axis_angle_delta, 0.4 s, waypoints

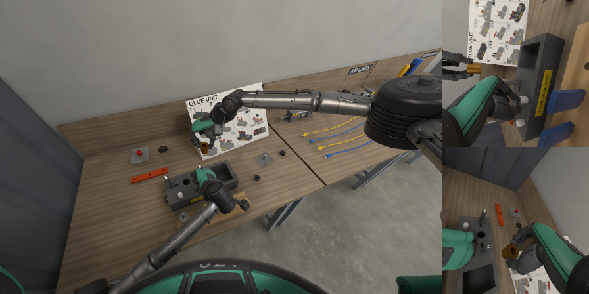R 495 48 222, 1 -1 -100, 33 94 0, 27, tips 15 23 124, 24 66 126, 6 65 126, -10 43 56, -22 42 51. L 384 74 103, 10 57 -82, -99 13 -2, 0, tips 15 -38 124, 16 -56 126, 7 -43 75, -10 -40 66, -22 -39 60. Base. Head -2 47. Camera 81 -3 657, 68 -2 -74, -3 -100 0

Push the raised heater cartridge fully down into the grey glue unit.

right position: 0.1 0.0 0.0; gripper: 1.2; thumb: 0.1 1.4 -0.3; index: -0.1 -0.8 -0.2; middle: 0.0 -0.5 -0.2; ring: 0.1 -0.1 0.0; little: 0.1 -0.1 0.1
left position: -0.2 0.1 -1.2; rotation: -0.21 0.95 -0.21 0.9; thumb: 0.0 -0.1 0.0; index: 0.0 0.0 -0.1; middle: 0.0 0.0 -0.1; ring: 0.1 0.0 0.0; little: 0.1 0.1 0.0
base: 0.0 0.0 0.0
